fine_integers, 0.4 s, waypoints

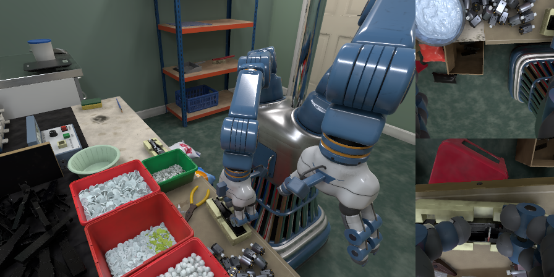R 507 244 42, -1 -1 -100, 12 99 -1, 23, tips 0 -24 108, 16 22 110, -15 22 110. L 500 440 209, 0 0 -100, 0 -100 0, 115, tips 0 72 116, 15 -71 117, -15 -71 117. Camera 795 560 510, -47 -71 -52, -83 55 -1
50731,24402,4199,-1891,-31286,121,2342,0,-2381,10785,1553,2225,10974,-1544,2218,10971,49964,43950,20864,31416,-7,-15,11460,0,7197,11558,1522,-7066,11728,-1519,-7066,11728

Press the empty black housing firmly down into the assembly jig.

50746,24213,4192,-1887,-31224,262,2413,0,-2450,10766,1553,2264,10975,-1544,2257,10972,49977,43959,20849,31416,-6,-10,11460,0,7198,11557,1522,-7067,11728,-1519,-7067,11728
